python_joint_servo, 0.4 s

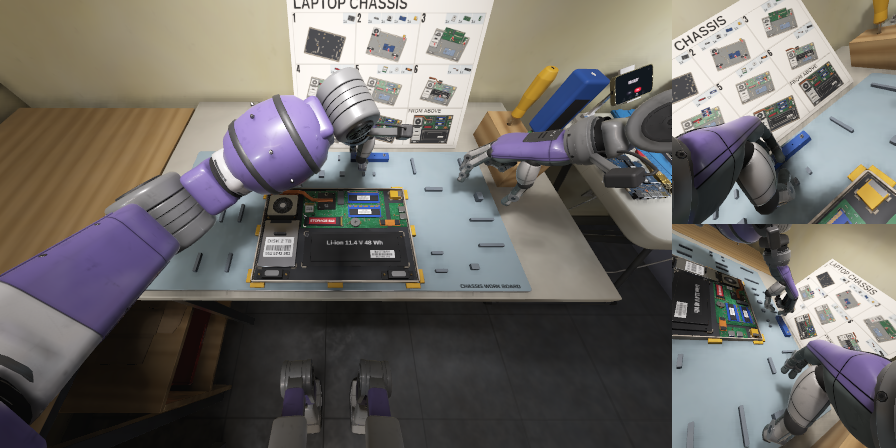R joints 95 83 -70 113 96 -48 -21, 471 -299 70, 0 0 -100, 71 70 0, 75, tips 15 1 124, 23 91 126, 6 91 126, -10 40 66. L joints 89 12 -62 95 28 -85 57, 566 -66 44, -2 -8 -100, -98 18 1, 4, tips 17 -33 106, 18 -61 108, 6 -43 74, -10 -40 66. Torso joints 318. Base. Head 0 60. Camera 182 0 422, 50 0 -87, 0 -100 0
right.servo_j([1.662, 1.456, -1.228, 1.975, 1.675, -0.839, -0.358])
right.gripper.move(0.075)
right.move_thumb(0.015, 0.001, 0.124)
right.move_index(0.023, 0.091, 0.126)
right.move_middle(0.006, 0.091, 0.126)
right.move_ring(-0.010, 0.040, 0.066)
left.servo_j([1.557, 0.215, -1.090, 1.665, 0.489, -1.481, 0.989])
left.gripper.move(0.004)
left.move_thumb(0.017, -0.033, 0.106)
left.move_index(0.018, -0.061, 0.108)
left.move_middle(0.006, -0.043, 0.074)
left.move_ring(-0.010, -0.040, 0.066)
torso.move(0.318)
base.move(0.000, 0.000, 0.000)
head.move(-0.001, 1.048)

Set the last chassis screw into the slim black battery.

right.move_index(0.023, 0.092, 0.126)
right.move_middle(0.006, 0.092, 0.126)
right.move_ring(-0.010, 0.040, 0.065)
left.servo_j([1.623, 0.019, -1.099, 1.318, 0.462, -1.347, 0.928])
left.gripper.move(0.003)
left.move_index(0.018, -0.060, 0.108)
head.move(-0.002, 1.047)
